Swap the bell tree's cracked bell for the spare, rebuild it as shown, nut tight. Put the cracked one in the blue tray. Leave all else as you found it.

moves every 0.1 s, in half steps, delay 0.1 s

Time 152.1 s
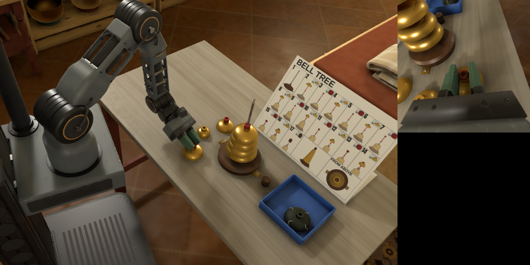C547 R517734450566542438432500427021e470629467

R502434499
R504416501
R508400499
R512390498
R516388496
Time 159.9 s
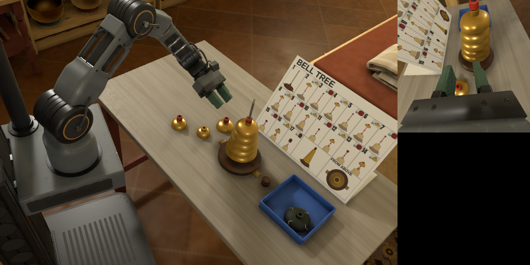C547 R539711480564542436430500429036e468631470

R483560564
R491556550500504500500
R498546530
R503534514
R503518503
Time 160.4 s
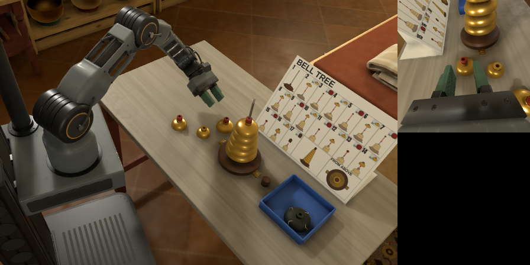C547 R536725494562542434427500432036e469645479

R502506499
hold
hold
R508504493
R515510484
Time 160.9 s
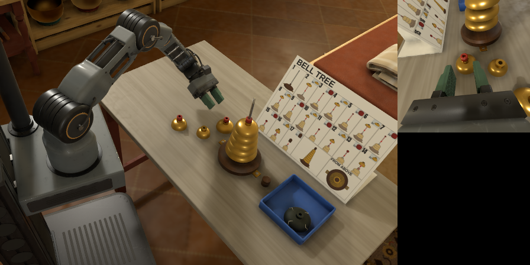C547 R536727494562542434427500431036e470646479

R526518471
R532522465
R537526461
R535528462
R528524471
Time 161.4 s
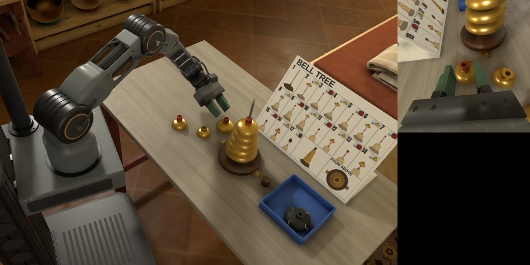C547 R544732486562542434427500432036e476649476

R518520481
R509510490
hold
hold
hold
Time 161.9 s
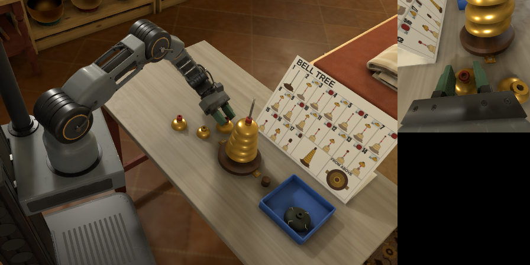C547 R547736482562542434427500431036e478651475

R498500501500500500476
hold
R499500503
hold
hold
hold
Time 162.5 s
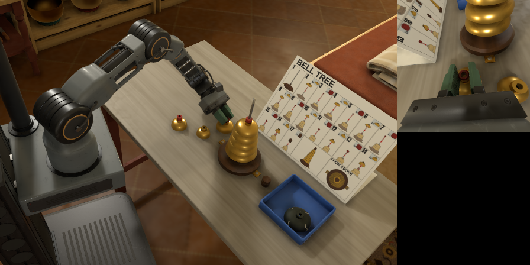C547 R547736482562542434427500431021e477651475

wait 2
R500486500
R499470498
R499450498
R501436497
R503416497500500500500
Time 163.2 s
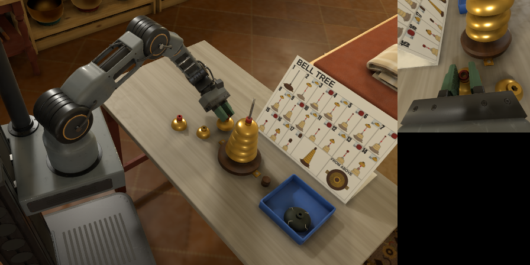C547 R547728482562542434427500431021e476644473

R502402493500498500500
R503392490
R506388487500498500500
R506388483500496500500
R507390478500496500500
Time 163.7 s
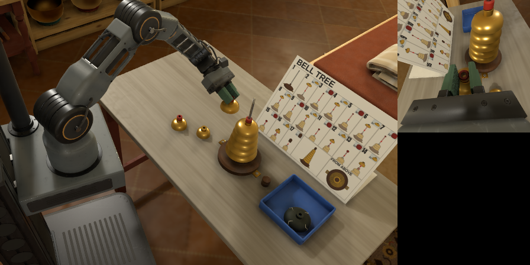C547 R548702480563543436429500430021e469626464

R509390473500496500500
R512392468498496501500
R513394459500494500500
R513398453500494500500
R516404443499496498500
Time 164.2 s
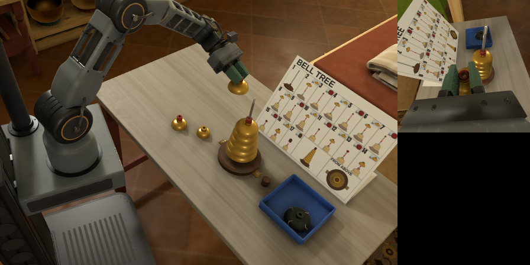C547 R550674471566543439432500426021e461612451

R519412436499496498500
R524428425500496500500
R524448419
R519482425
R517512441
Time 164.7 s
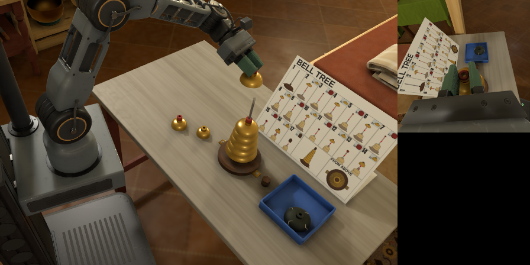C547 R556656453568543441434500425021e455605439

R510542464499498498500
R503556486
R499552498
R498536501
R500520500
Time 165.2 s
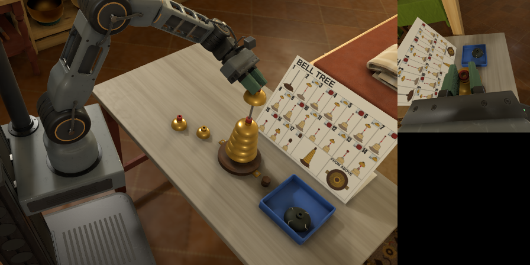C547 R557667446569542441435500424021e458606439

hold
R500500500
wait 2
R498500501
R498504501
R498506501
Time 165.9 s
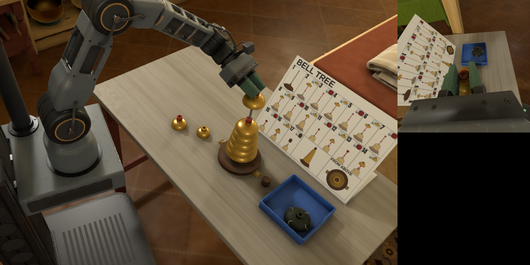C547 R557669446569542441435500424021e459606439

R501510502
R500510500
R500510500
R499510498
R499510498
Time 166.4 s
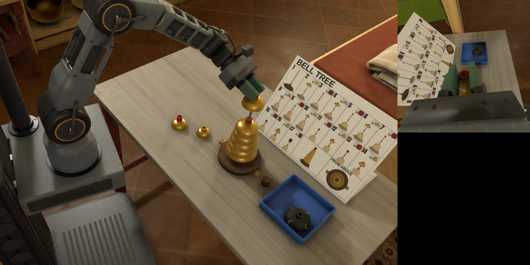C547 R557671446569542441435500424021e460607440

R499510498
R500510500
R500510500
R500510500
R500510500
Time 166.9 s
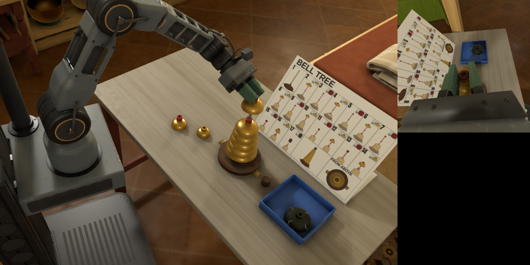C547 R557674446569542441435500424021e461608440

R500508500
R500506500
hold
hold
hold
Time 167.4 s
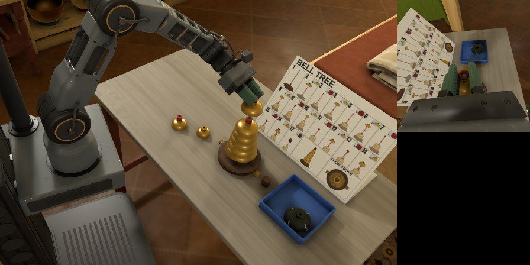C547 R557675446569542441435500424021e461608441

R500508500
R498520501
R498534501
R498542501
R498548501
R498548501
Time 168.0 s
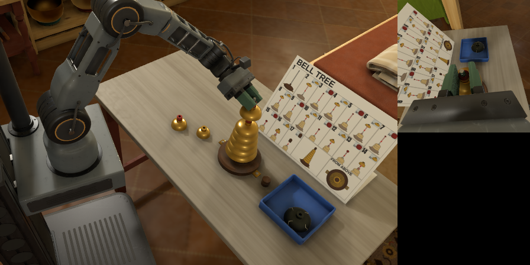C547 R557683446569542441435500424021e465611443

R498540501
R498528501
R498514501
hold
hold
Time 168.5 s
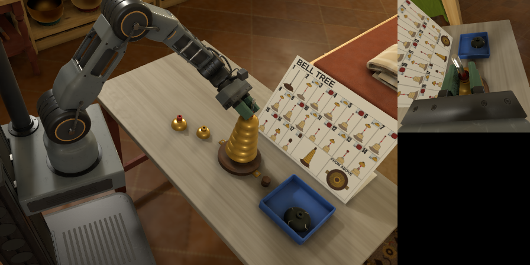C547 R557691446569542441435500424021e468613444

R498500501500502500515
hold
hold
hold
hold
hold
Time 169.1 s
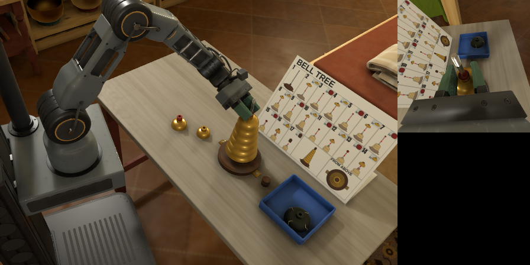C547 R557691447569542441434500424036e468613445

hold
hold
R490498508
R476498517
R457500533
R444506544
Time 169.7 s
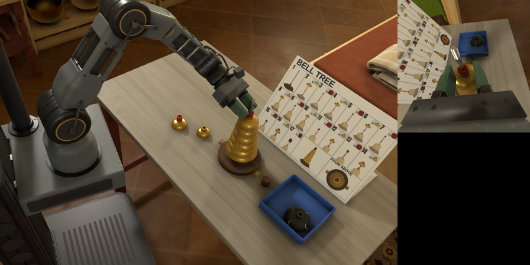C547 R552691450569542441435500424036e466612446

R429516551498498501500
R422526556
R419532557501498502500
R418536555501498502500
R417540554500496500500
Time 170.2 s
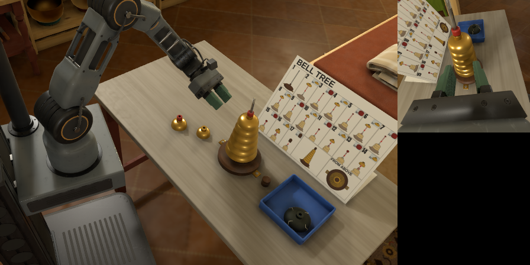C547 R532697464570542442436500423036e459612454

R420542555500494500500
R422544554500494500500
R421546552
R421548552500496500500
R421550552501494502500
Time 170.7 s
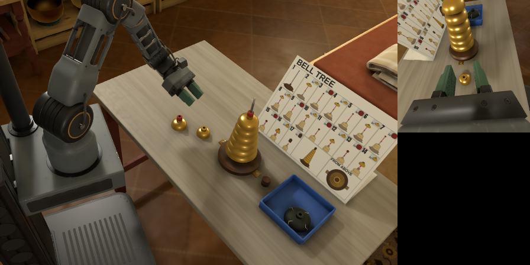C547 R512708478572542445440500420036e452617466

R424554549
R428556548500496500500
R435556543
R445552535
R465544521501500502500
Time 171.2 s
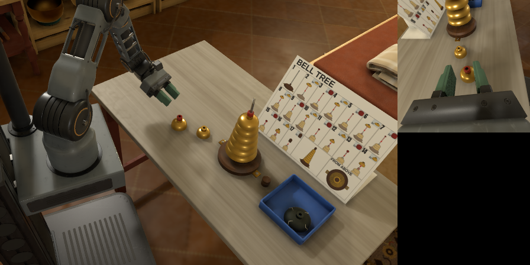C547 R494722490574542448442500418036e445626479

R484534510
R497520503
hold
hold
R499500498
hold
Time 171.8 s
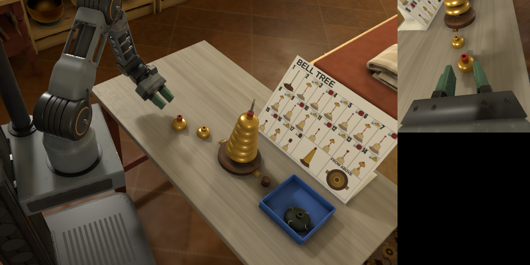C547 R492727491574542448442500418036e444630482

R508504493
R517510488
R530518478
R539522473
R542526470
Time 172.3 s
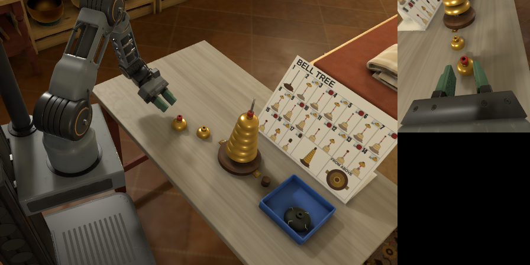C547 R496729488574542448442500418036e449631482

R540528470
R532524478
R522518485
R510510492
hold
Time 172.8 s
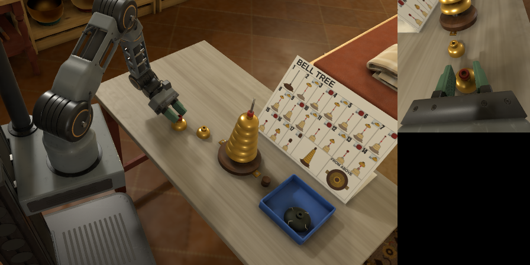C547 R504735482574542447442500418036e455635481

hold
R500500500
R500500500500500500476
hold
hold
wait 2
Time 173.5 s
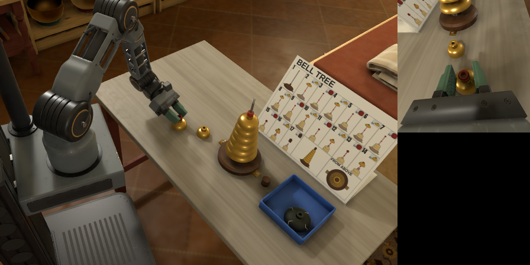C547 R504736482574542448442500418025e455635481

hold
hold
hold
R502486499
R504470499
R507450495
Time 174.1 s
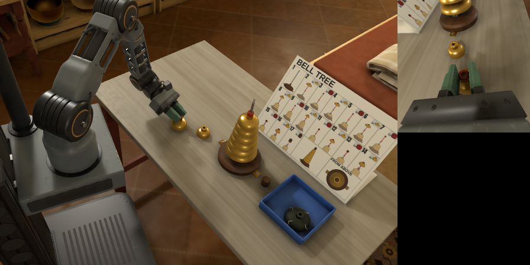C547 R505733482574543448442500418021e454633480

R510436492
R520420486
R529408481
R538402476500502500500
R543400472
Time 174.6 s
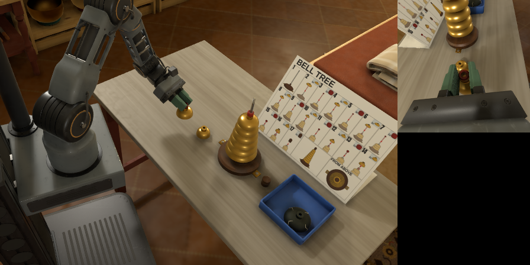C547 R511712478574543448442500418021e453618467

R548400468499504498500
R549402465499504498500
R553406464499504498500
R557408462500504500500
R560410461500506500500
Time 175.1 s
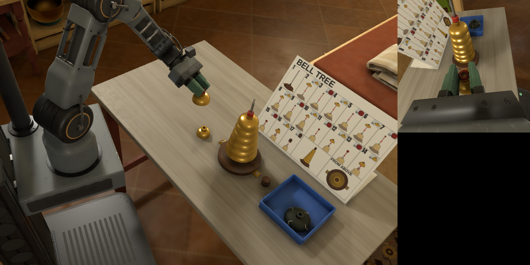C547 R524687469572543445439500420021e450606449

R561412458
R561416458499504498500
R565418457499504498500
R569422456500504500500
R570428453
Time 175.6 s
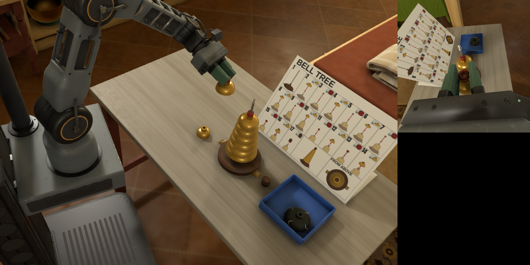C547 R541665457569543442436500423021e449603439

R568440454499502498500
R565456457499502498500
R555484465
R541512472
R522540485
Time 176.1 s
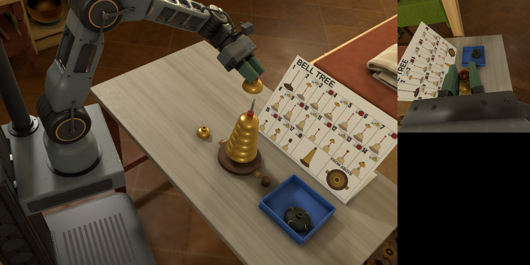C547 R556657447569542441435500424021e454604437

R509556497
R502554499
R500540500
R498522501
hold
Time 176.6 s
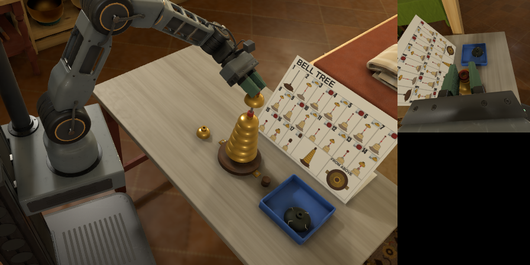C547 R557668446569542441435500424021e459606439

hold
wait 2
R501500497
R501502497
R500506500
R500510500
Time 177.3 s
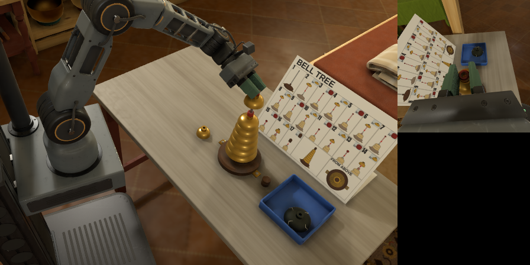C547 R557669446569542441435500424021e459606439

R500510500
R500510500
R498510501
R500512500
R500510500
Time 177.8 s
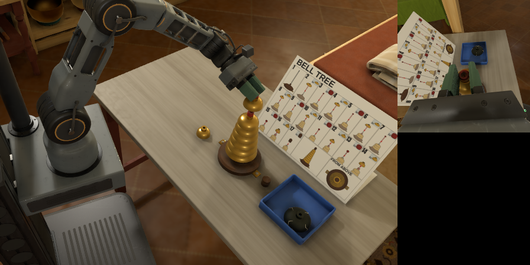C547 R557672446569542441435500424021e460607440

R500510500
R500510500
R500510500
R500510500
R500508500
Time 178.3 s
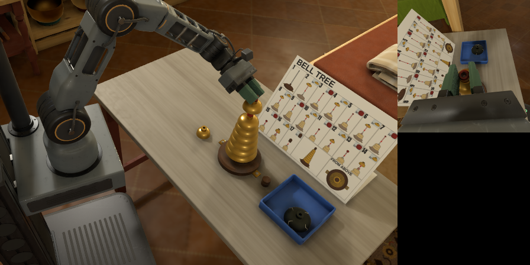C547 R557675446569542441435500424021e461608440

R500506500
hold
hold
hold
R500508500
R500518500
